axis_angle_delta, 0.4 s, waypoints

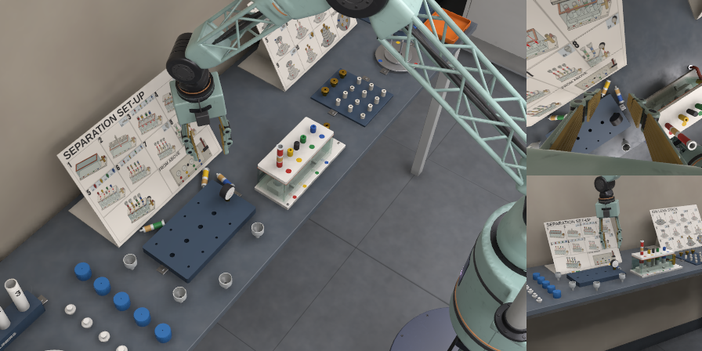R 834 209 143, -1 -11 -99, -65 -76 10, 68. Camera 30 1064 1492, 37 -50 -78, -80 -60 1

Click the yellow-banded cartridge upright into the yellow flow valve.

position: 0.8 0.5 -4.2; rotation: -0.05 -0.23 0.97 29.8
